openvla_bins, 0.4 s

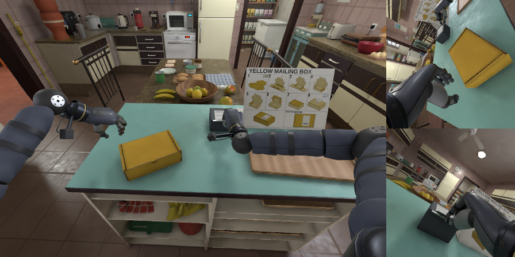R 143 -39 737, -6 9 99, 3 -100 9, 0, tips 15 39 125, 16 53 126, 6 44 74, -10 40 67, -21 39 60. L -312 20 622, -13 57 81, -89 29 -35, 35, tips 15 -22 125, 21 -71 126, 4 -72 125, -12 -73 122, -28 -74 109. Base. Head -19 40. Camera 535, 0 -77 -64

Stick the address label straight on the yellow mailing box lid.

128 110 122 128 128 128 1 129 135 124 129 120 124 129 128 126 128 129 126 128 129 126 128 128 128 128 128 128 93 128 128 128 128 128 128 128 128 128 128 128 128 128 128 128 128 128 128 128 128
